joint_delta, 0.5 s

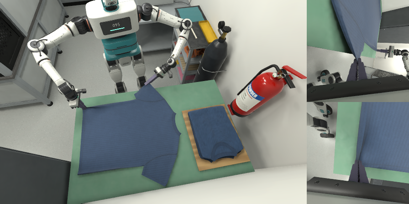R joints 99 58 -121 86 -83 68 -57, 488 -399 831, 0 0 -100, 99 -14 0, 2. L joints 61 63 -94 102 -38 32 10, 431 111 839, 14 -85 -50, 25 -46 85, 4. Torso joints 358. Base. Camera 1113 -24 1823, -45 12 -88, 30 95 -2

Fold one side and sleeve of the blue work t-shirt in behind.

R526536500559484522525499 L560536471552490511634501
